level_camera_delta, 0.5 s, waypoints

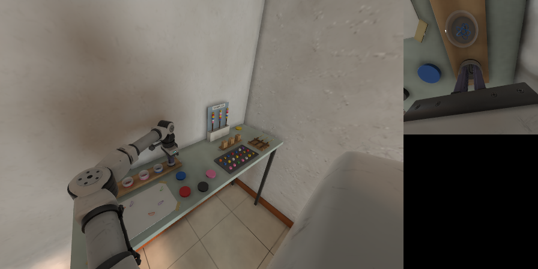R -174 527 581, 0 100 0, -66 0 75, 13. Base. Camera 551, 0 51 86, 100 0 0

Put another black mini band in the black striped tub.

R485462456500513500506 B500500500
